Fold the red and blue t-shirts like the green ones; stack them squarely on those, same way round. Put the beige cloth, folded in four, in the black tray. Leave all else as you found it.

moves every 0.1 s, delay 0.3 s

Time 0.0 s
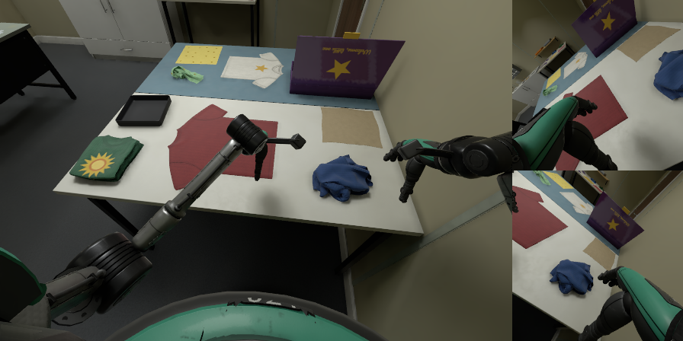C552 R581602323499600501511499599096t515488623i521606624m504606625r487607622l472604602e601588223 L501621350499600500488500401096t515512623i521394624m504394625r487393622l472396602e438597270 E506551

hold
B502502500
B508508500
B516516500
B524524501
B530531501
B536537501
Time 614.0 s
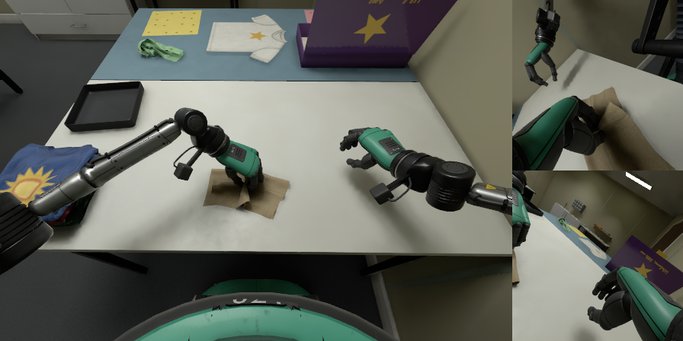C558 R556608329483590540471456585021t515529624i521565625m504565625r487566622l473567609e626538235 L491626316501600500403501523000t516460622i521445624m504444624r487446622l472444609e406577269 E500551

Li500515494m501506498l500501500
Lm501507498l500502500
Lt503476489r500501500
Li499516494
Lt503476488m500507497r500501500
Lt503475488m500508497l500501500
L499502500i501517493r500501500
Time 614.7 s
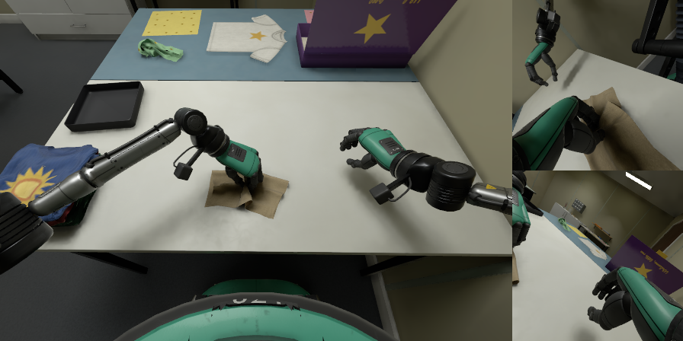C558 R556608329483590540471456585021t515529624i521565625m504565625r487566622l473567609e626538235 L491626316501600500403501523000t515459623i519444625m504445624r487449622l472447609e406577269 E500551

Li501517493
L499501500r500501500
L499499500m501508497
L499497500
L500494500r500501500l500501500
L500491500t502475487
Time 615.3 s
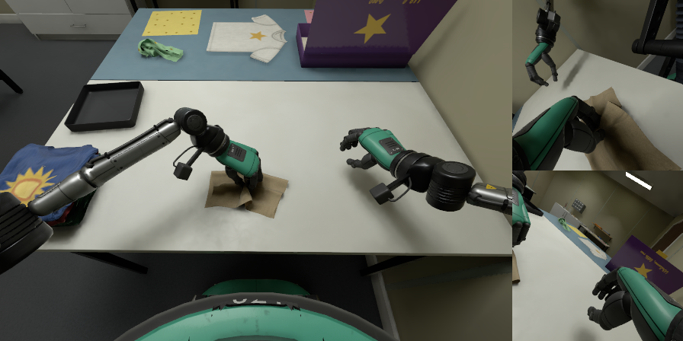C558 R556608329483590540471456585021t515529624i521565625m504565625r487566622l473567609e626538235 L491626316501600500403501523000t516458623i522444625m503445625r487450622l472448609e406577269 E500551

L500490500
L500490500
L500489499i498518493
L500489500
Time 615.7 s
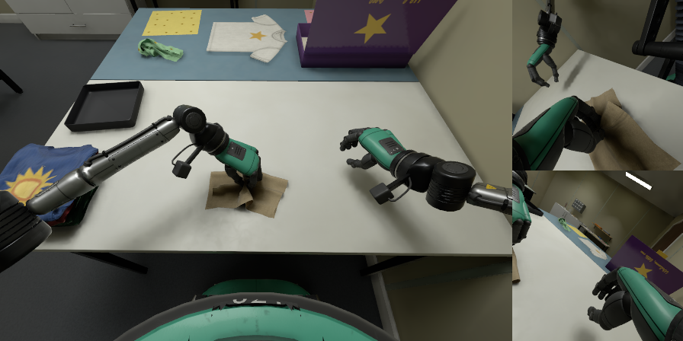C558 R556608329483590540471456585021t515529624i521565625m504565625r487566622l473567609e626538235 L491624316501600500403501523000t516458623i522444625m504446625r487450622l472449609e405576269 E500551

L500489500
L500490500t502476488m501506497r500501500
L500491500l501501500
L500492500
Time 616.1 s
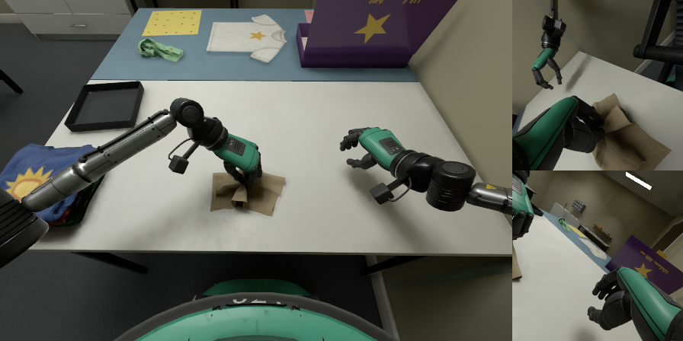C558 R556608329483590540471456585021t515529624i521565625m504565625r487566622l473567609e626538235 L491620316501600500403501523000t517456622i525444626m504448624r487451622l472449609e405575270 E500551

L500493500
L500495500i494519492
hold
Lm500507497
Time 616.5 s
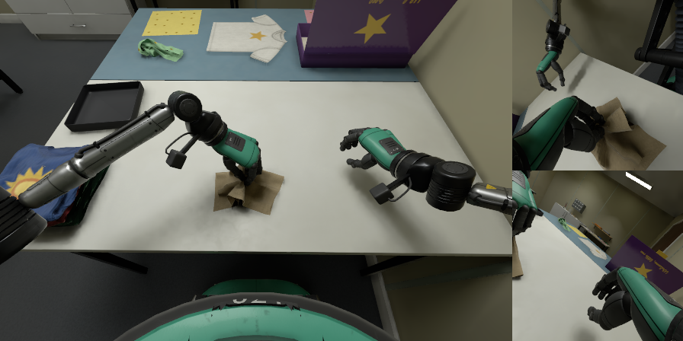C558 R556608329483590540471456585021t515529624i521565625m504565625r487566622l473567609e626538235 L491616316501600500403501523000t517455622i526444626m504448624r487452622l473450609e404574271 E500551

hold
hold
L500498499
L500496499i497520491r500501500
L499493500
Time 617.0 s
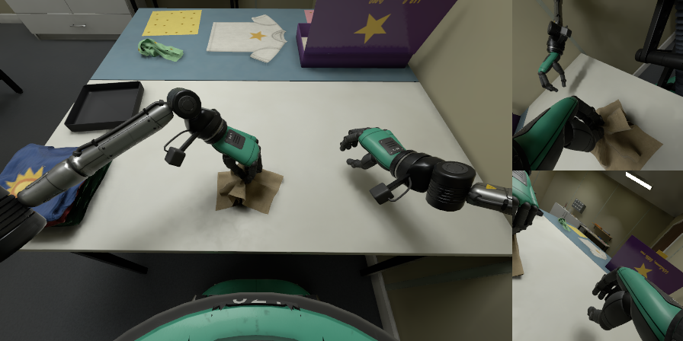C558 R556608329483590540471456585021t515529624i521565625m504565625r487566622l473567609e626538235 L491615316501600500403501522000t516455622i523443626m503448625r487452622l473450609e404574271 E500551

L499492500l500501500
L500491500t502478489i491515493m501508496
L500491500
L500490500i492516493e498494504
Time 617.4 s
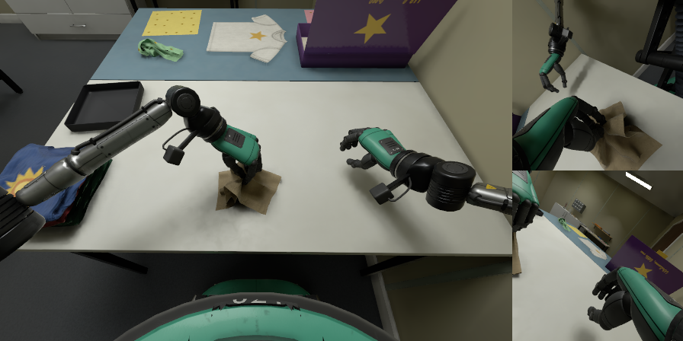C558 R556608329483590540471456585021t515529624i521565625m504565625r487566622l473567609e626538235 L491613316501600500403501522000t516453621i529447625m503448625r487452622l473450609e404573271 E500551

L500491500
L500491500
L500492500
L500493500
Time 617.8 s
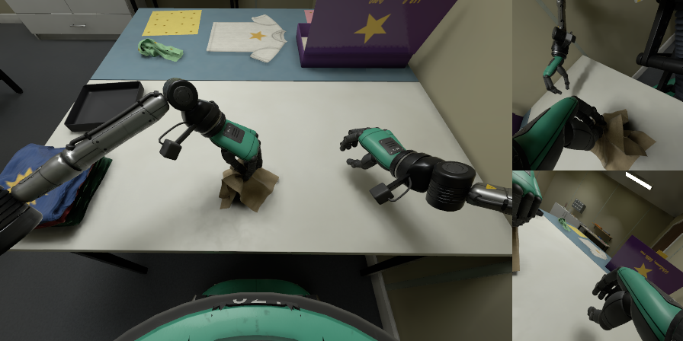C558 R556608329483590540471456585021t515529624i521565625m504565625r487566622l473567609e626538235 L491609316501600500403501522000t515452621i527446626m503446626r487452622l473451609e404572272 E500551

L500494500i491514494
hold
Lt504479489i493515493
Li496518492
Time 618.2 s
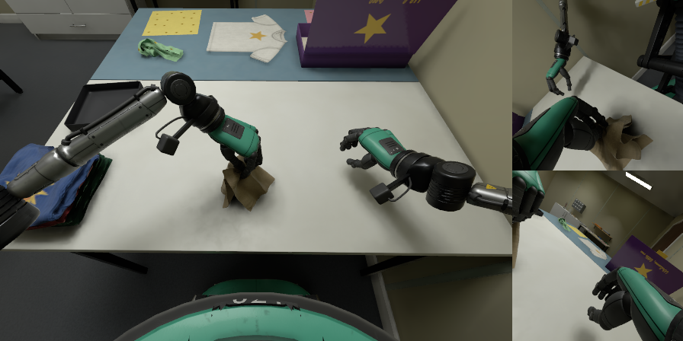C558 R556608329483590540471456585021t515529624i521565625m504565625r487566622l473567609e626538235 L491606316501600500403501522000t515452621i527448625m503446626r487452622l473451609e403571273 E500551

hold
Li497519491m502512494
hold
hold
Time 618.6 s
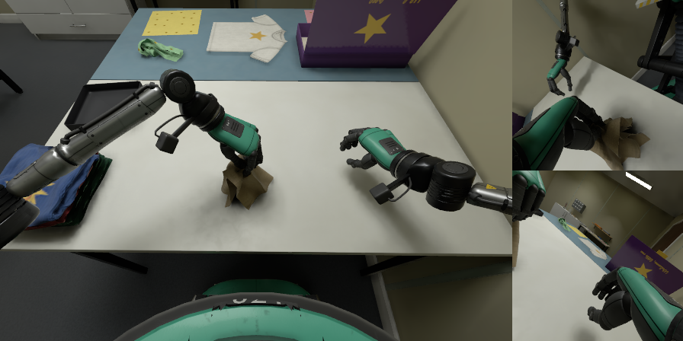C558 R556608329483590540471456585021t515529624i521565625m504565625r487566622l473567609e626538235 L491606316501600500403501522000t510451621i520445626m502443627r487453622l473451609e403570273 E500551

Li495514494
hold
Li496513494
Lt510481490i500516492
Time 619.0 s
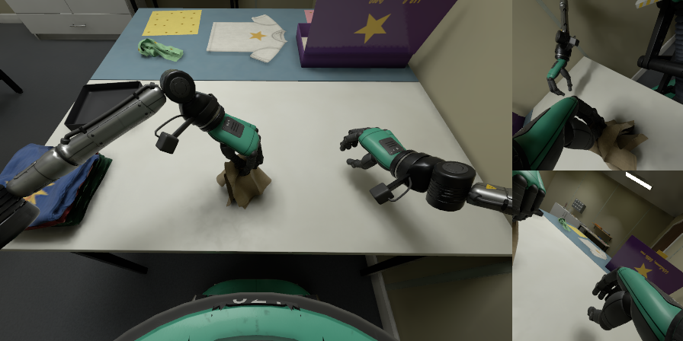C558 R556608329483590540471456585021t515529624i521565625m504565625r487566622l473567609e626538235 L491606316501600500403501522000t512450620i525451624m503441628r487452622l473451609e403570273 E500551

hold
Li499515493
Li498512494
hold
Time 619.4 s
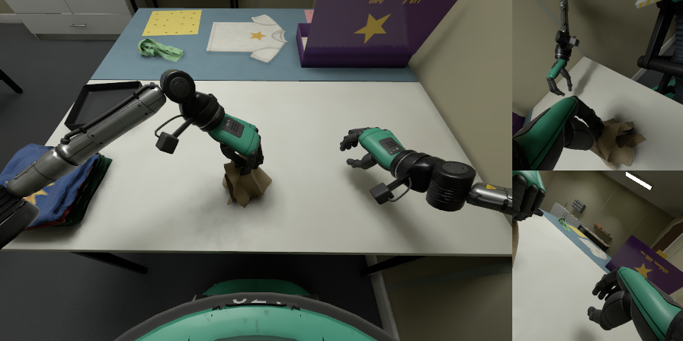C558 R556608329483590540471456585021t515529624i521565625m504565625r487566622l473567609e626538235 L491606316501600500403501523000t508450620i521451624m503440629r487452622l473451609e403570273 E500551

hold
hold
hold
hold
